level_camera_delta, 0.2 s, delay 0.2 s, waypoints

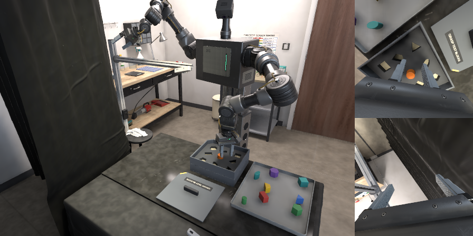R -380 158 1455, -86 50 7, -31 -41 -86, 110. L 232 676 956, 0 100 0, -99 0 -17, 41. Base. Camera 815, -2 43 90, 100 4 0

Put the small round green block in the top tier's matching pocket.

R500501499 L540500350500499500493 B500500500
